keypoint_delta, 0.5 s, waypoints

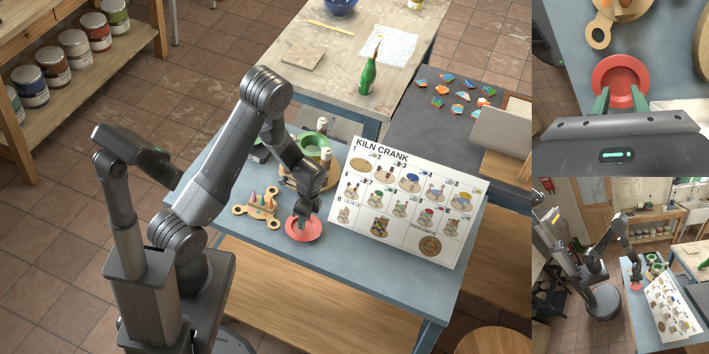R 168 1483 1136, 0 100 0, 43 0 90, 38. Base. Camera 1531, 2 75 66, 100 -3 0

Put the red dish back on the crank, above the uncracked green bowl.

R500525501500499499499499500 B500500500
